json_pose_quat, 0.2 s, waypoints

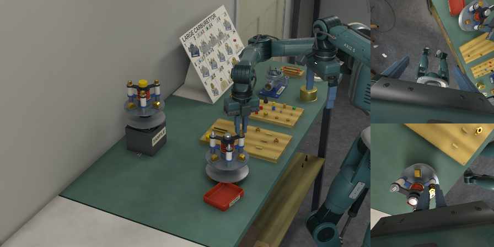R 489 -133 170, 0 1 -100, -100 2 0, 14. L 340 93 393, 0 0 -100, 0 -100 0, 110. Base. Camera 1136 1393 1198, -24 -82 -52, -96 29 -2
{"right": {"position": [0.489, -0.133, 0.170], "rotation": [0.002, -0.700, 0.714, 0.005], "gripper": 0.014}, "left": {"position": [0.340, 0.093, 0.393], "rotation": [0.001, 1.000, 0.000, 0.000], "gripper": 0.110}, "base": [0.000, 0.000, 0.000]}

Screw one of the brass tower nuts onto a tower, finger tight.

{"right": {"position": [0.486, -0.132, 0.169], "rotation": [0.000, -0.295, 0.956, 0.000], "gripper": 0.008}, "base": [-0.001, 0.000, 0.000]}
